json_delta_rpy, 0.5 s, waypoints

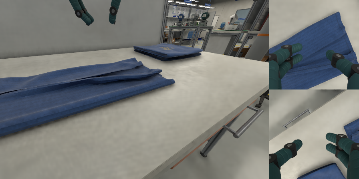R 401 -247 990, 0 0 -100, 1 100 0, 45, tips 0 -32 146, 12 30 147, -12 31 147. L 503 89 959, 26 0 -97, -1 -100 0, 45, tips 0 31 146, 12 -30 147, -12 -30 147. Base. Head 0 32. Camera 186 -1 931, 85 0 -53, 0 -100 0

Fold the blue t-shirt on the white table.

{"right": {"position": {"x": -1.3, "y": 1.5, "z": 0.8}, "rotation": {"roll": -0.2, "pitch": 0.0, "yaw": 0.0}, "thumb": {"thumb_x": 0.0, "thumb_y": 0.2, "thumb_z": 0.0}, "index": {"index_x": 0.0, "index_y": 0.2, "index_z": 0.0}, "middle": {"middle_x": 0.0, "middle_y": -0.3, "middle_z": 0.0}}, "left": {"position": {"x": -1.2, "y": 1.5, "z": 0.5}, "rotation": {"roll": -0.2, "pitch": -0.2, "yaw": 0.0}, "grip": 0.36, "thumb": {"thumb_x": 0.0, "thumb_y": 0.2, "thumb_z": 0.0}, "index": {"index_x": 0.0, "index_y": -0.2, "index_z": 0.0}, "middle": {"middle_x": 0.0, "middle_y": -0.2, "middle_z": 0.0}}, "base": {"forward": 6.5, "left": -2.2, "turn_left": -1.2}}
